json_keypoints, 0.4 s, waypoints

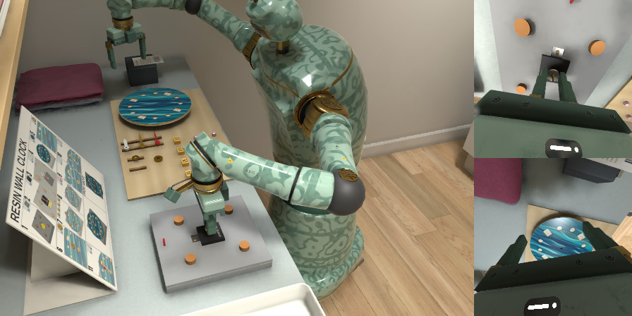R 583 -382 160, 1 1 -100, -90 -43 -1, 110. L 499 382 66, -1 1 -100, 0 -100 -1, 23. Base. Camera 668 1103 820, -25 -76 -60, -95 31 1
{"right": {"points": [582.4, -383.1, 280.2, 642.0, -354.2, 161.0, 524.9, -410.5, 159.5]}, "left": {"points": [500.3, 381.6, 186.0, 498.9, 360.9, 65.9, 498.7, 403.5, 66.1]}, "base": [0.0, 0.0, 0.000]}

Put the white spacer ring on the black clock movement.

{"right": {"points": [582.4, -383.3, 280.1, 642.1, -354.4, 160.8, 524.9, -410.7, 159.4]}, "left": {"points": [500.3, 381.3, 176.5, 498.8, 371.9, 56.5, 498.7, 392.0, 56.6]}, "base": [0.2, -0.2, 0.000]}
